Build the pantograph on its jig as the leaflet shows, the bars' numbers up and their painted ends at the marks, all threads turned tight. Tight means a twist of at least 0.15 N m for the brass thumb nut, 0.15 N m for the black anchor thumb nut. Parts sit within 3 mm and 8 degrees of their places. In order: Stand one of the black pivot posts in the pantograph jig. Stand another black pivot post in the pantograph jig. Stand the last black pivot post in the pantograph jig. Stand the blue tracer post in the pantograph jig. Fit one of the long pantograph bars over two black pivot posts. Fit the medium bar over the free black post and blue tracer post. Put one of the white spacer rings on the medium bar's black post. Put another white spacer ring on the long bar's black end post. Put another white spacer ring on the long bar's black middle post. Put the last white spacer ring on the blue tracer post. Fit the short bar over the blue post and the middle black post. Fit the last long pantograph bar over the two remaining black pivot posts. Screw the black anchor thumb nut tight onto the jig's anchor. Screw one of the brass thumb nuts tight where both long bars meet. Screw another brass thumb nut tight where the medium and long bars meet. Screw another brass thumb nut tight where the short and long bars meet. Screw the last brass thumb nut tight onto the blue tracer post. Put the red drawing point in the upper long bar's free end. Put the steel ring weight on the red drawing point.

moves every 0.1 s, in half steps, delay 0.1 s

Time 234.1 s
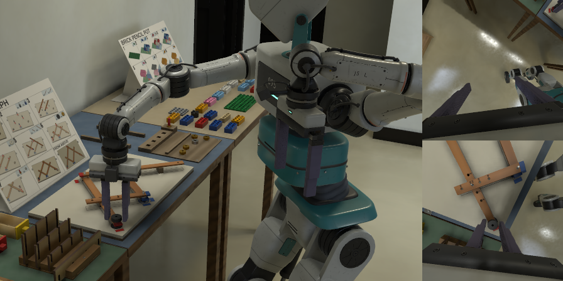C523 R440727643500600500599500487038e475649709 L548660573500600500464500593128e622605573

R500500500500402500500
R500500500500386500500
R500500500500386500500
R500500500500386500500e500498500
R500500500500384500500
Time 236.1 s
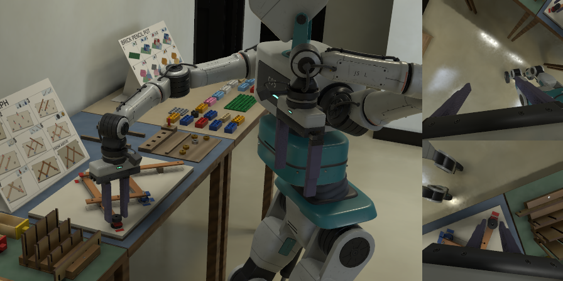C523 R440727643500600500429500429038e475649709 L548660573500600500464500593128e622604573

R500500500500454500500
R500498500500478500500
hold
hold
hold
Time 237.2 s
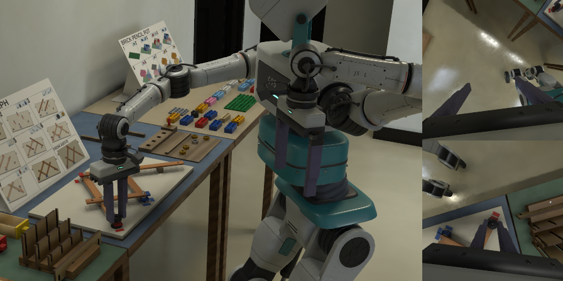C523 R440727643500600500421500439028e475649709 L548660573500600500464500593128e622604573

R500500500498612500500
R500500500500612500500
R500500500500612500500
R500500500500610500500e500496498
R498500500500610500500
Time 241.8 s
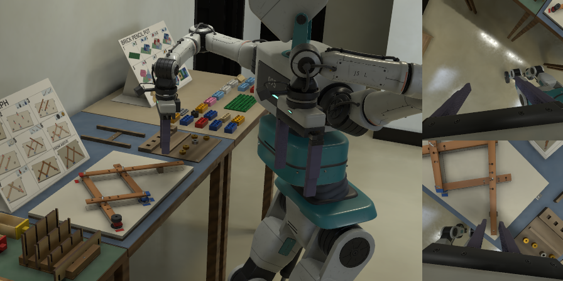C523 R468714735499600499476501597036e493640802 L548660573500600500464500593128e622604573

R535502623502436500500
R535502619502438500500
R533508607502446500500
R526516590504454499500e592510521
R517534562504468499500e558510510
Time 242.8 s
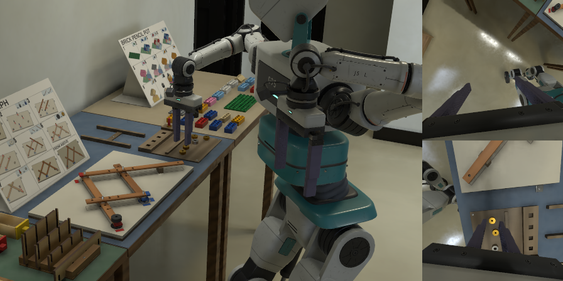C523 R479725773500600500419500559036e535643821 L548660573500600500464500593128e622604573

hold
hold
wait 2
R500510502
R502522501
R502534501
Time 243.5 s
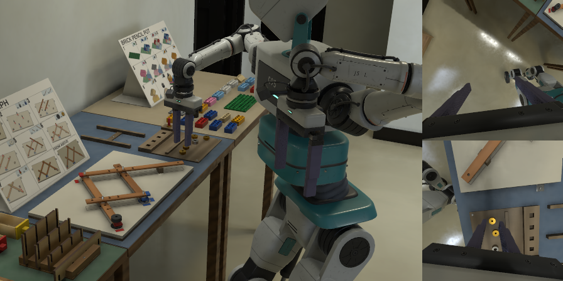C523 R479727773500600500419500559036e534643821 L548660573500600500464500593128e622604573

R502540500
R502532500
R500520500
hold
R500502500
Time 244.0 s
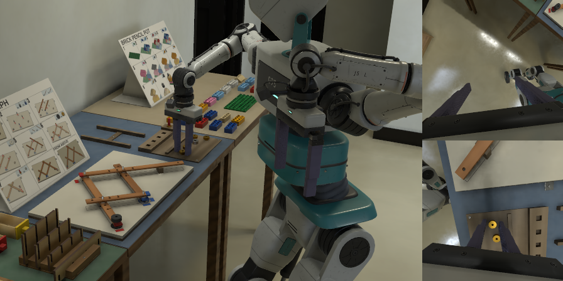C523 R479734773500600501419500559036e532643821 L548660573500600500464500593128e622604573

R500500500
R500500500498500500464
hold
hold
hold
hold
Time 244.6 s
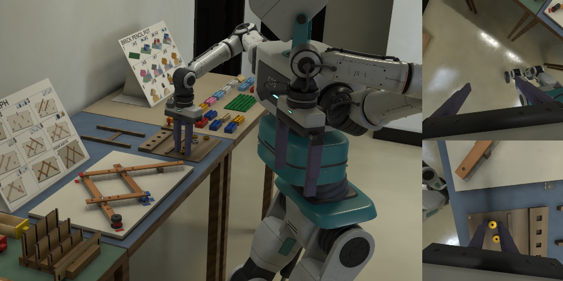C523 R479735773500600500419500559022e532643821 L548660573500600500464500593128e622604573

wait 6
R498500499
hold
R500500500
hold
R500498500
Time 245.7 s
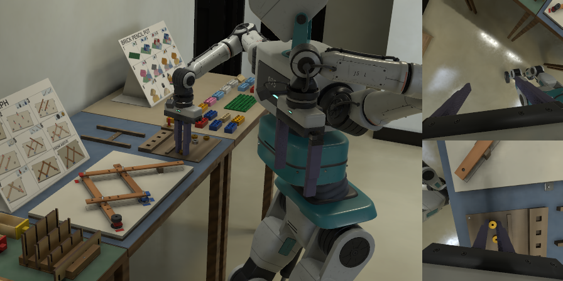C523 R479735773500600500419500559022e532643821 L548660573500600500464500593128e622604573

R500488500
R500472500
R495446497500496500500e510510500
R489428488502488500500
R473428476502472500500
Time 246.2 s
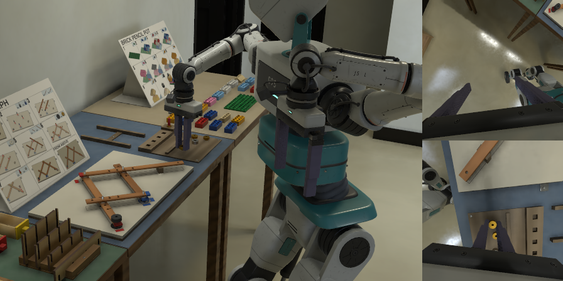C523 R479728773500600500418500558022e534643821 L548660573500600500464500593128e622604573

R456442462500454500500
R433466444500436498500
R419486429500420500500
R413496423500414500500
R411500423500412502500
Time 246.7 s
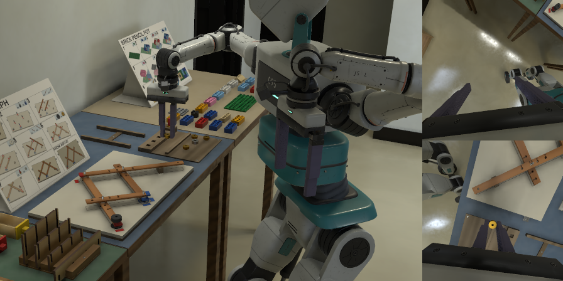C523 R465715760501600500401501512022e514642816 L548660573500600500464500593128e622604573

R411500423499412502500e402488436
R411500423499412502500e412486429
R411500425499410502500e417488422
R409500424499410502500
R409498424499412502500
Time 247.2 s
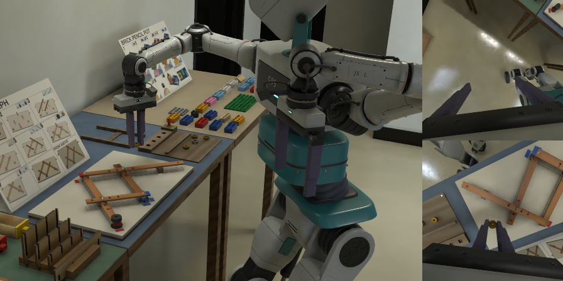C523 R441715739501600500425501434022e487639797 L548660573500600500464500593128e622604573

R411500425499412502500
R414500428499414504500
R417500432499418504500
R428502442499430502500e466502405
R441506451500442502500
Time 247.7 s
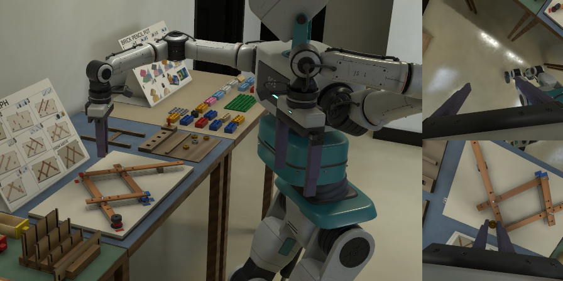C523 R417715718501600500497500400022e471641770 L548660573500600500464500593128e622604573

R455518466499458504500
R470532480499474504500
R484532494500488502500
R494524499
R498512500
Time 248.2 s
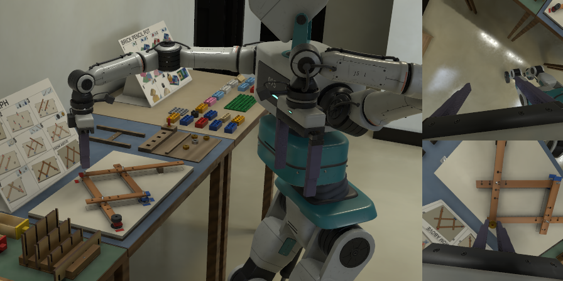C523 R407721710500600500532500405022e467644754 L548660573500600500464500593128e622604573

R500504502
hold
hold
hold
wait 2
R498500500
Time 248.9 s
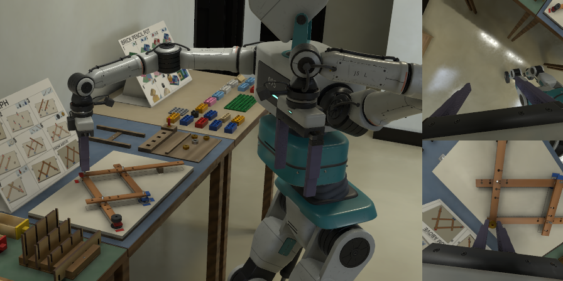C523 R407722710500600500532500405022e467645754 L548660573500600500464500593128e622604573

R498502500
R498504500
hold
R500504500
R500508500
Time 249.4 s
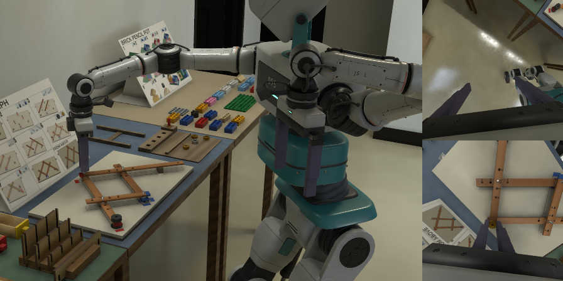C523 R407723710500600500532500405022e467645753 L548660573500600500464500593128e622604573

R500510500
R500508500
R500506500
hold
hold
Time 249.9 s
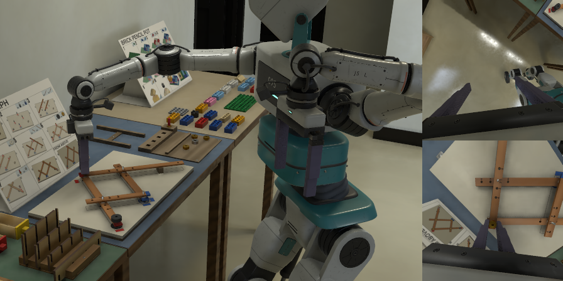C523 R407725710500600500532500405022e467646753 L548660573500600500464500593128e622604573

hold
R500502500500546500500
R500502500500592500500e503496503
R500502500500610500500
R500502500500612500500
R500502500500612500500e500498502
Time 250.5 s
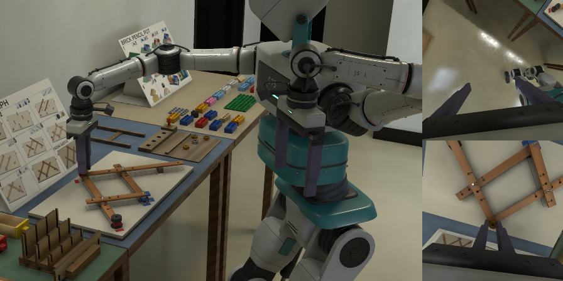C523 R407725710500600500467500406022e467646753 L548660573500600500464500593128e622604573

R500502500500612500500
R500502500500612500500
R498502500500612500500e500496498
R498502500500612500500
R498502500500612500500
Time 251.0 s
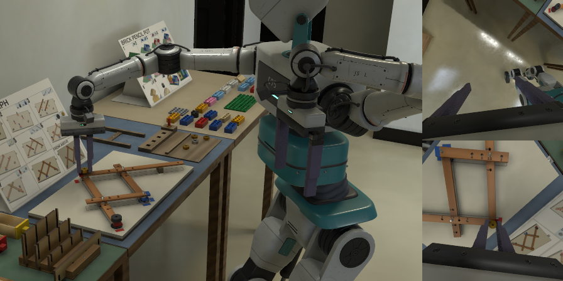C523 R407725710500600500402500482022e467645753 L548659573500600500464500593128e622604573

R500502500500612500500
R498502500500612500500e500494500
R498500500500612500500
R498500500500612500500
R498500500500612502500
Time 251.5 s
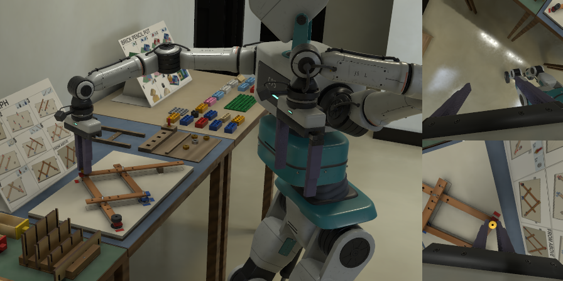C523 R407725710500600500437501577022e467645753 L548660573500600500464500593128e622605573

R498500500500610502500e498492499
R498500500500610500500
R498500500500612500500
R498500500500612500500
R498500500500612500500e500498500
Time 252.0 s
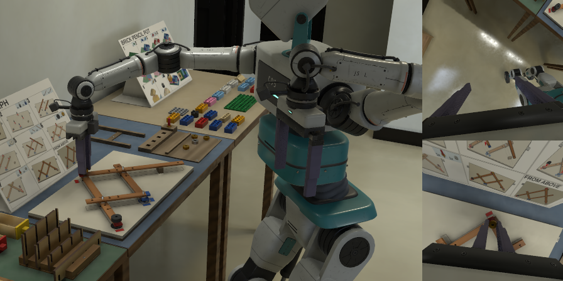C523 R407725710500600500536500593022e467644753 L548660573500600500464500593128e622604573

R498500500500612502500
R500500500500612502500
R498500500500612500500e502492501
R498500500500612500500
R498500500500612500500
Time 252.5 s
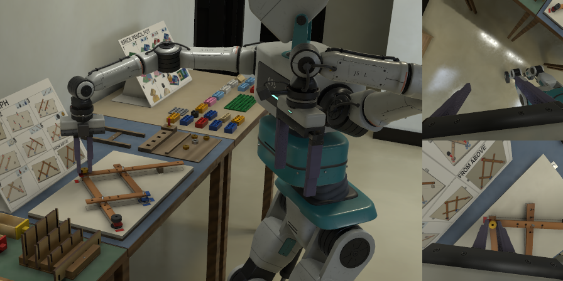C523 R407725710500600500599500515022e467644753 L548659573500600500464500593128e622605573

R500500500500606502510
R500500500500578502500e498494500
R498500500500546500500
R498500500500522500500
hold
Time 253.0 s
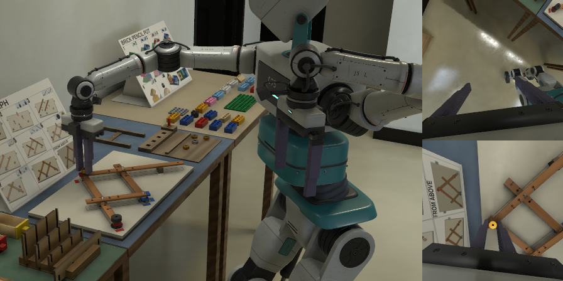C523 R406725710500600500584500446032e467643752 L548660573500600500464500593128e622604573

R502500500
hold
hold
hold
R500500500500452500500
R500500500500406500500
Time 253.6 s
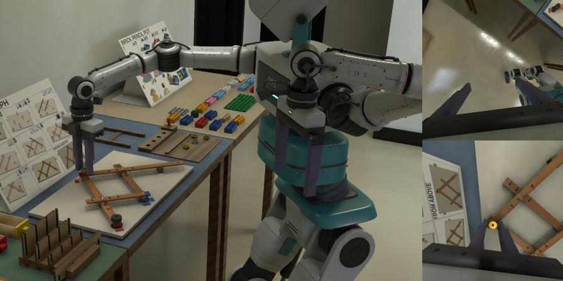C523 R407725710500600500586500449032e467643753 L548660573500600500464500593128e622605573

R500502500500388500500e500500500
R500500500500386500500
R500498500500386500500
R500500500500388500500
R500500500500388500500e500498500
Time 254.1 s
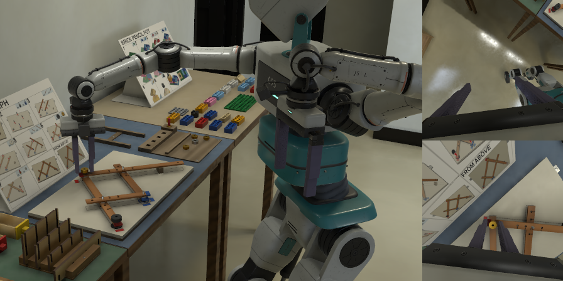C523 R407725710500600500592500540032e467644753 L548660573500600500464500593128e622604573

R500500500500388500500
R500500500500386500500
R500500502502386500500
R500500500500388500500e497498495
R500500498500388500500
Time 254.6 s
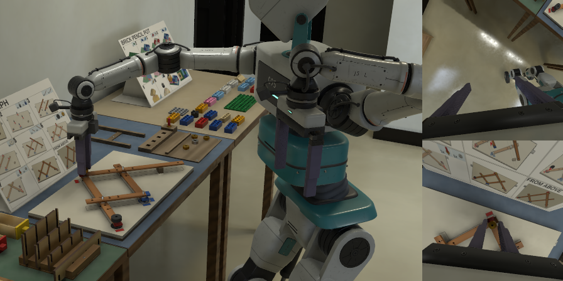C523 R407725710500600500509500600032e467645754 L548660573500600500464500593128e622605573

R500500500500388500500
R502502500500386500500
R500500500500386500500e500498498
R500498500500388500500
R498498500500388502500
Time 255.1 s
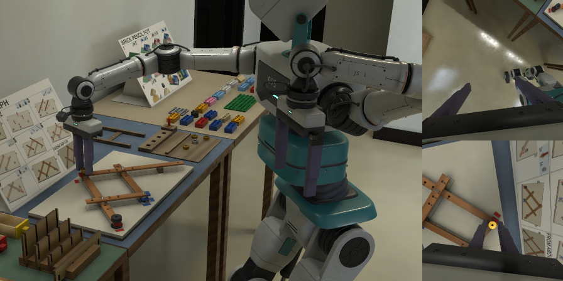C523 R407725710500600500417501556032e467645753 L548659573500600500464500593128e622604573

R500500502500386502500
R500500500500386500500e500500500
R500500500500388500500
R500500498500388500500
R500500500500386500500e500498498
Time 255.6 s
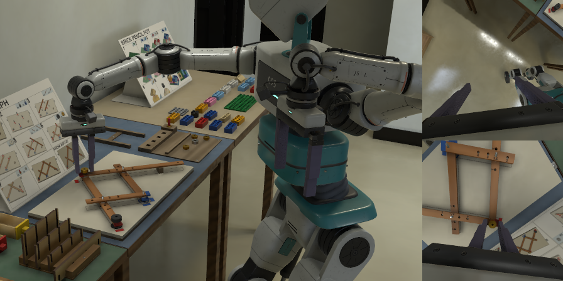C523 R407725710500600500411500454032e467645753 L548660573500600500464500593128e622604573

R500500500500386500500
R498500500500388500500
R500500500500388500500
R500500500500392500468
R500500500500420500500e503494503
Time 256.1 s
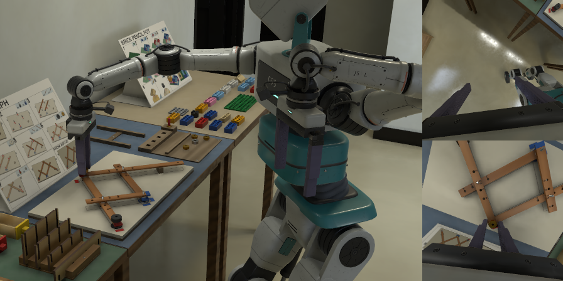C523 R407725710500600500497500400032e467646753 L548660573500600500464500593128e622604572

R500500500500454500500
R500498500498480500500
R500500500
R500500500500500500500
hold
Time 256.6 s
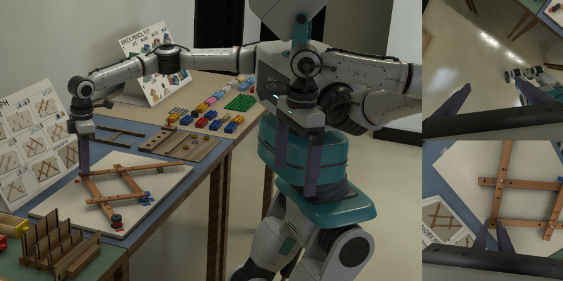C523 R407725710500600500538500408022e467646754 L548660573500600500464500593128e622604572

hold
hold
R500500500500548500500
R500500500500596500500
R500500500500612500500
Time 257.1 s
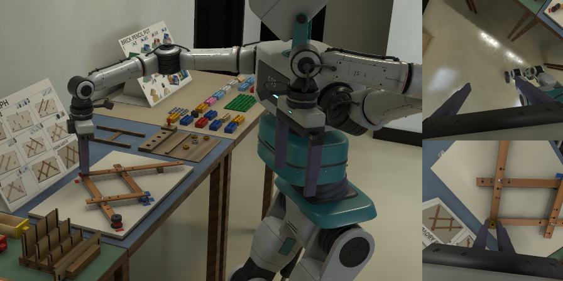C523 R407725710500600500524500403022e467646753 L548660573500600500464500593128e622604572

R500500500500612500500e500492500
R500500500500612500500
R500500500500614500500
R498500500500614500500
R498500500500612500500
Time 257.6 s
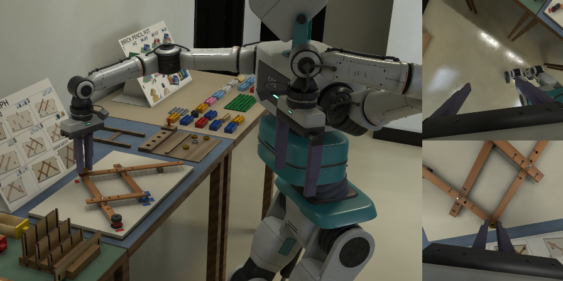C523 R407725710500600500427500432022e467645753 L548660573500600500464500593128e622604572

R498500500500612502500e498496500
R498500500500614502500
R498500500500614500500
R498500500500614500500e497494495
R498500500500614500500
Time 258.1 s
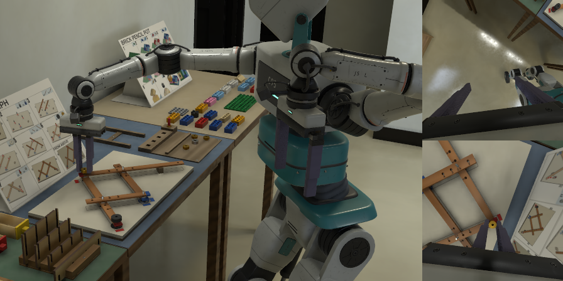C523 R407725710500600500405500531022e467646753 L548660573500600500464500593128e622605573

R498500500500612502500
R498500500500612502500
R498500500500614500500e500492498
R500500500500614500500
R500500500500614500500
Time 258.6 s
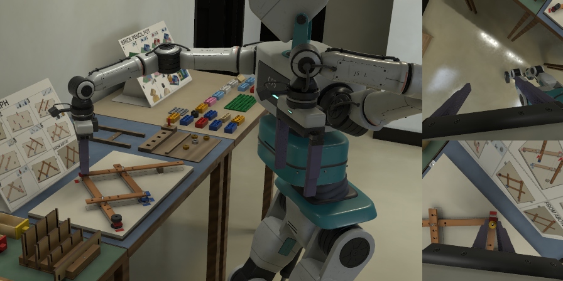C523 R407725710500600500482500598022e467644753 L548660573500600500464500593128e622604573

R500500500500612500500
R500500500500612500500e500496498
R500500500500614500500
R500500500500614500500
R500500500500614500500e500496500
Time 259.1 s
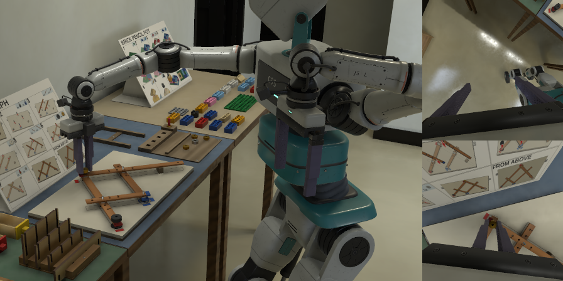C523 R407725710500600500577500563022e467644753 L548659573500600500464500593128e622604572

R500500500500614500500
R500500500500612500500
R498500500500606500510e500496498
R498500500500580502500
R498500500500548502500
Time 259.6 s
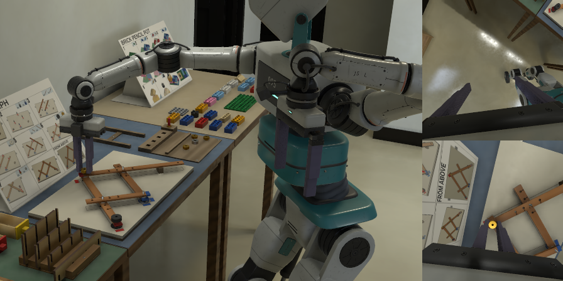C523 R407725710501600500593499464022e467643752 L548660573500600500464500593128e622605572

R498500500500520500500
R498500500500506500500
hold
hold
hold
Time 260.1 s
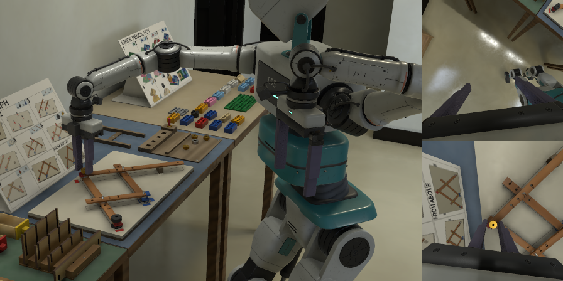C523 R406725710500600500583500444032e467643752 L548660573500600500464500593128e622604573

hold
R500500500500452500500
R502500500500404500500
R502500500500388500500e501498504
R500500500500388500500
R500500500500388500500
